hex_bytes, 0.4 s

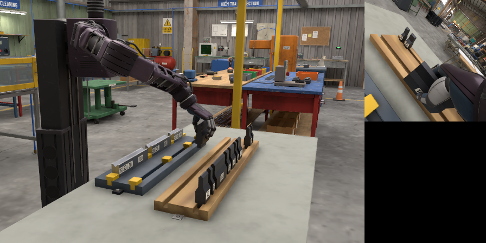R 80 312 1175, 0 100 0, 99 0 -15, 21, tips 13 24 104, 18 59 105, 4 56 105, -11 53 102, -23 54 92. Base. Camera 404, 0 22 98, 100 -2 0

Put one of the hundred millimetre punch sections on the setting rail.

77551384D8057F4802EE0800800800800800800800800800800800800800800800800800800
